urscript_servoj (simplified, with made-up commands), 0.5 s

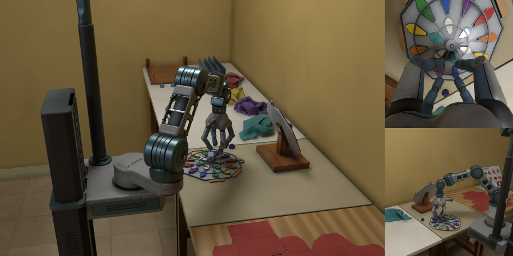R joints 51 -105 38 81 -1 60 -42, 433 240 66, -1 0 -100, -10 99 0, 44, tips 0 -32 157, 32 0 157, 0 32 157, -32 0 158. Torso joints 583. Base. Camera 20 -1304 884, 17 89 -42, 98 -19 0
servoj([0.8929, -1.8288, 0.6687, 1.4192, -0.0140, 1.0543, -0.7260])
rq_move(184)
set_thumb([0.000, -0.032, 0.157])
set_index([0.032, 0.000, 0.157])
set_middle([0.000, 0.032, 0.157])
set_ring([-0.032, 0.000, 0.158])
set_torso([0.583])
set_base([0.000, 0.000, 0.0000])

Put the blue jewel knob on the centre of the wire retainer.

servoj([0.4922, -1.4018, 0.9456, 0.9834, -0.0057, 1.2138, -1.5421])
set_thumb([0.000, -0.032, 0.158])
set_index([0.032, 0.000, 0.158])
set_middle([0.000, 0.032, 0.158])
set_base([0.000, 0.000, -0.0001])
